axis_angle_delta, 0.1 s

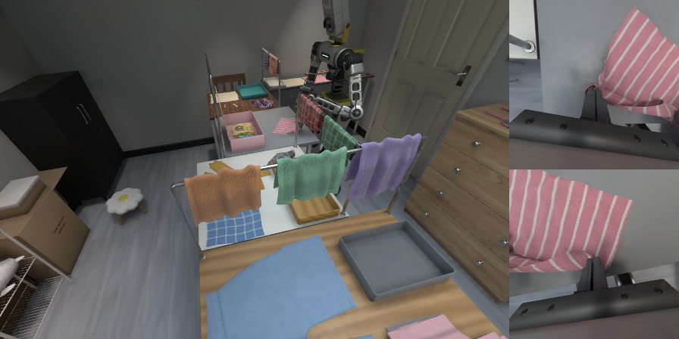R 281 -9 826, 27 0 -96, -1 -100 0, 2. L 329 189 847, 26 -5 -96, -18 -98 0, 1. Base. Camera 885 1452 1583, -12 -76 -64, -98 21 -6

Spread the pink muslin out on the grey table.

right position: -0.1 0.0 0.0; rotation: -0.74 -0.07 -0.67 0.4; gripper: 0.3
left position: 0.0 0.1 0.1; rotation: 0.99 -0.01 -0.14 0.3; gripper: 0.0
base: 0.0 0.0 0.0
